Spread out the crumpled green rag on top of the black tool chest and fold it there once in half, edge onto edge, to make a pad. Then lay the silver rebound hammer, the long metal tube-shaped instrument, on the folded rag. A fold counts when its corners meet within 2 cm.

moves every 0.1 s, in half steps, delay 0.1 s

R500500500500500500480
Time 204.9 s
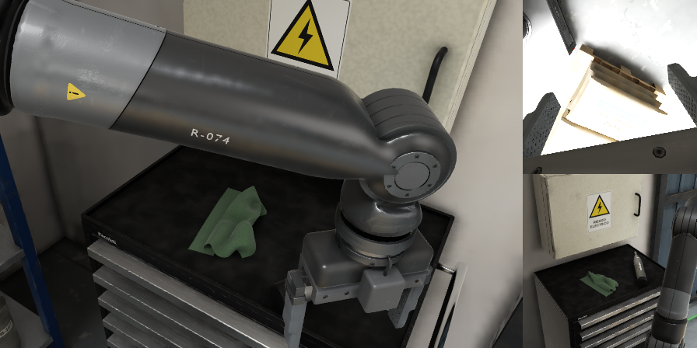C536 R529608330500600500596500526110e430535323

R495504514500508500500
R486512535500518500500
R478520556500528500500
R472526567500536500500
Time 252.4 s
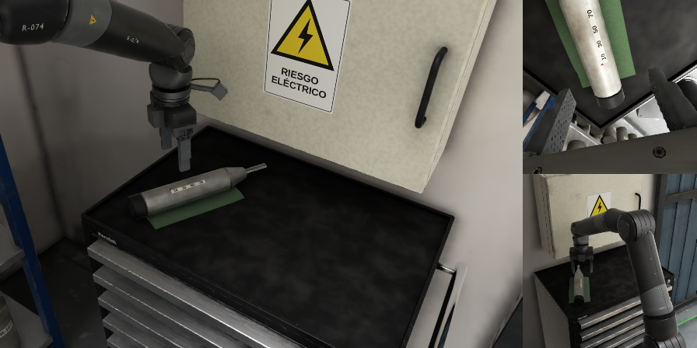C536 R464638448500600500554500416076e422542365

hold
hold
hold
hold
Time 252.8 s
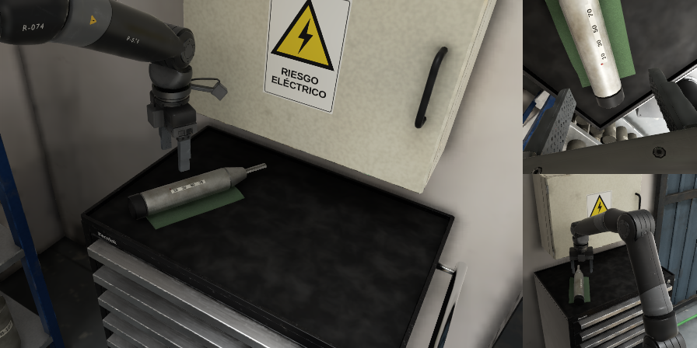C536 R464638448500600500554500416076e422543365

hold
hold
hold
hold
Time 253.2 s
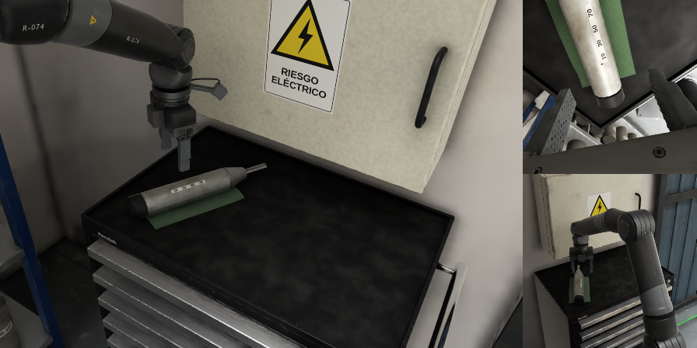C536 R464638448500600500554500416076e422543365

done
